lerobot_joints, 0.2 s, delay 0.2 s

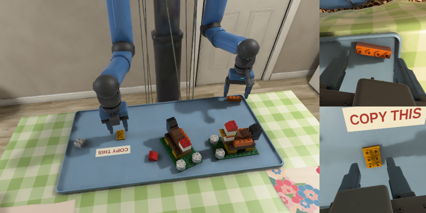R joints 7 6 99 -1 -111 -13, 432 -263 54, -8 0 -100, 10 -99 0, 46. L joints 9 -19 123 0 -105 156, 298 254 51, 1 0 -100, 25 97 0, 79. Torso joints 829. Base. Camera 975 -134 674, -72 5 -69, 10 99 -4
{"right_j1.pos": 6.8, "right_j2.pos": 5.8, "right_j3.pos": 99.2, "right_j4.pos": -1.0, "right_j5.pos": -110.5, "right_j6.pos": -12.9, "right_grip.pos": 49, "left_j1.pos": 9.3, "left_j2.pos": -18.6, "left_j3.pos": 123.2, "left_j4.pos": -0.2, "left_j5.pos": -105.0, "left_j6.pos": 156.2, "left_grip.pos": 84, "t1.pos": 828.8, "forward.pos": 0.0, "left.pos": 0.0, "turn_left.pos": 0.0}

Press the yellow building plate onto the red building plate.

{"right_j1.pos": 6.8, "right_j2.pos": 5.8, "right_j3.pos": 98.6, "right_j4.pos": -1.1, "right_j5.pos": -110.1, "right_j6.pos": -12.5, "right_grip.pos": 49, "left_j1.pos": 9.3, "left_j2.pos": -18.6, "left_j3.pos": 123.2, "left_j4.pos": -0.2, "left_j5.pos": -105.0, "left_j6.pos": 156.3, "left_grip.pos": 84, "t1.pos": 828.8, "forward.pos": 0.1, "left.pos": -0.1, "turn_left.pos": 0.0}
